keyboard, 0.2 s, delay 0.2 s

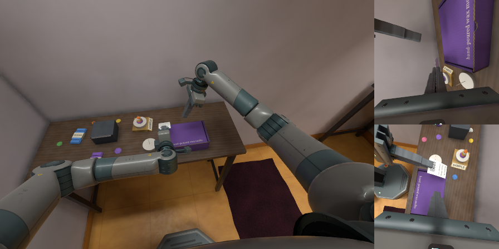R -11 617 555, -34 94 -6, -18 0 98, 0. L -113 648 493, -17 42 89, 8 91 -42, 0. Base. Camera 804, 0 78 63, 100 0 0

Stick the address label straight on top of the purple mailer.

R> d1 L> d27 r1 w3 x1
